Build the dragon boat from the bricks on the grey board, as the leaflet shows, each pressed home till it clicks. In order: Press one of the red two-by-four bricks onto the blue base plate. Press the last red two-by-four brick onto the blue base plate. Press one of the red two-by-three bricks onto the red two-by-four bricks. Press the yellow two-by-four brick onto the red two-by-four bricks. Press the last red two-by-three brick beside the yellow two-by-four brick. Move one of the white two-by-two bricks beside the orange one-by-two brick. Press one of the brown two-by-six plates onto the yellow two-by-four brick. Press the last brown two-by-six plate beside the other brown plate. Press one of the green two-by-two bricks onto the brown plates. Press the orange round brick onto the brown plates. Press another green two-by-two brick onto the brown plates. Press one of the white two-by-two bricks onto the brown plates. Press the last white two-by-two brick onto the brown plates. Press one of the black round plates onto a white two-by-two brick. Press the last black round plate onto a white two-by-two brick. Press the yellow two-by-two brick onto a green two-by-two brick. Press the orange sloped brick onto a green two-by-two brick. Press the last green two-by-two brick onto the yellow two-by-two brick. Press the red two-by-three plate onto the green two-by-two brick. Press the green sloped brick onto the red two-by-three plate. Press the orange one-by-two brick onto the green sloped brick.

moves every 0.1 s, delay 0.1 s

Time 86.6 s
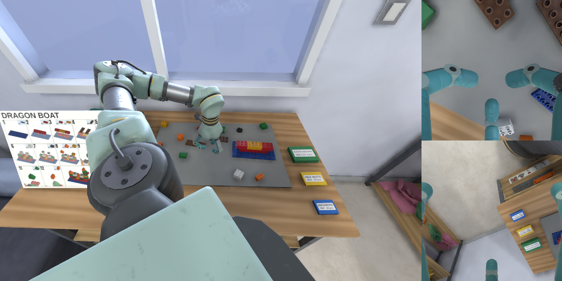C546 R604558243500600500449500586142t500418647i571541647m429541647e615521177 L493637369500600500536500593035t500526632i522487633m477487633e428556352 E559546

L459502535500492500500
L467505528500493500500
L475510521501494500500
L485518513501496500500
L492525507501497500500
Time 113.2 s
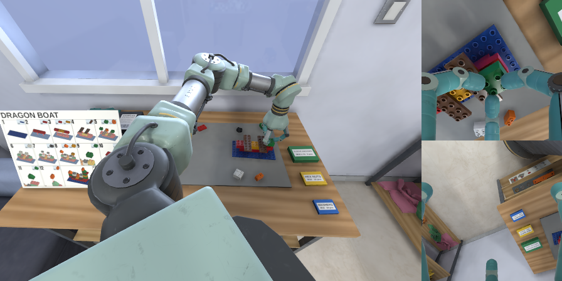C546 R604558243500600500449500586142t500418647i571541647m429541647e615521177 L561633372501600497599499484022t500521633i515492632m483491633e494554362 E559546

hold
L500500499
hold
L499499500
L498499499
L498499498
L499499497
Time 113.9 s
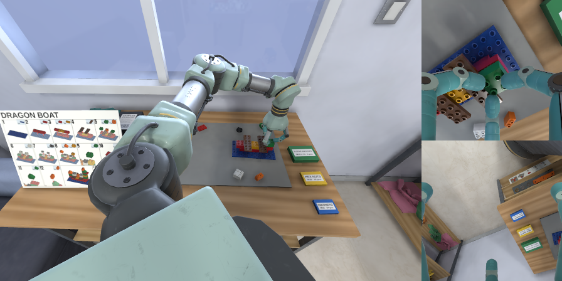C546 R604558243500600500449500586142t500418647i571541647m429541647e615521177 L561634372501600497599499484022t500521633i515492632m483491633e493555362 E559546

Li496503497
L500499498
L500501499
L500505499
L500508499
L499510499
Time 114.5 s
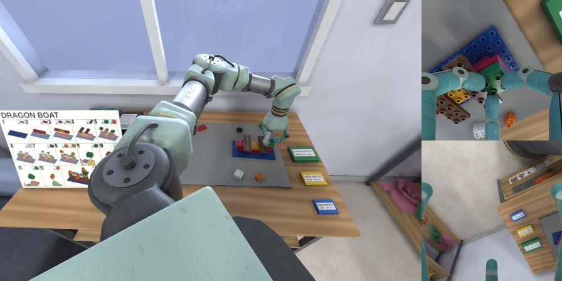C546 R604558243500600500449500586142t500418647i571541647m429541647e615521177 L561634372501600497599499484022t500521633i515492632m483491632e494555362 E559546

L499510500
L499508500
L499507500i496503499
L499504500
L499501500
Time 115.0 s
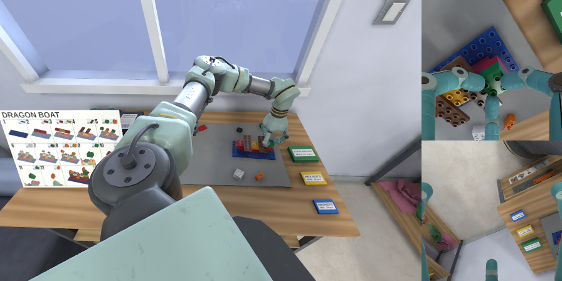C546 R604558243500600500449500586142t500418647i571541647m429541647e615521178 L562635373501600497599498484023t500520632i516491631m483490631e495556363 E559546

L499499500
L499498499
L499498499
hold
hold
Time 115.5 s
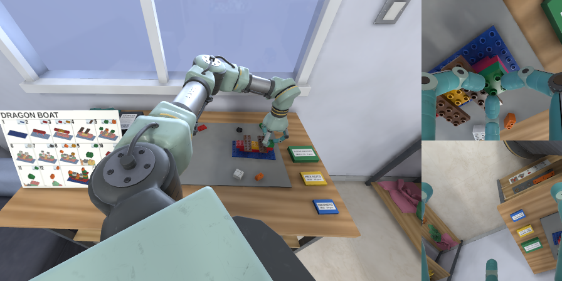C546 R604558243500600500449500586142t500418647i571541647m429541647e615521177 L561635372501600497599499484022t500521633i516492632m483491632e494555362 E559546

L499498499t500497498i498502499m504503497
Lt500500499i499500500m501500500
L499497499t500502500i501499500m499499500
L499496499t500503500i503498500m497498500
L498490499t500504500i504497500m496497500
L495485500t500504500i506496500m496497500
L486483502i504497501
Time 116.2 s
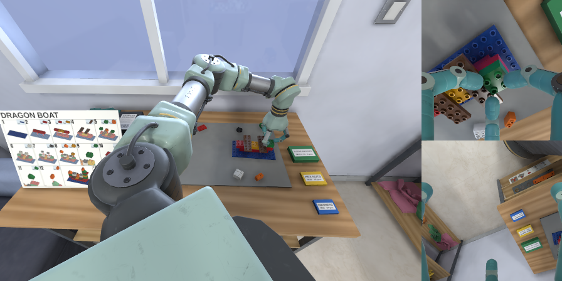C546 R604558243500600500449500586142t500418647i571541647m429541647e615521177 L561633372501600497599499484029t500524633i518490632m480489632e493555362 E559546

L475486504500499500500t500501500i503498501
L460491507
L449495509500498500500
L441498511500497500500
L437499511500496500500
